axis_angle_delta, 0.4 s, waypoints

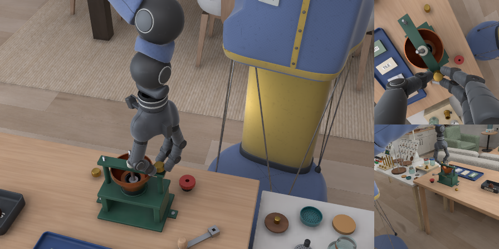R 731 -123 182, 0 0 -100, -91 41 0, 14, tips 0 -19 175, 15 17 177, -15 18 177. Camera 1332 227 925, -68 -31 -67, -41 91 0

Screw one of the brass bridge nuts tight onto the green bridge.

position: -0.2 -0.2 0.1; rotation: 0.00 0.00 -1.00 44.0; gripper: 0.1; thumb: 0.0 0.8 -0.3; index: 0.0 -0.6 -0.2; middle: 0.0 -0.7 -0.2
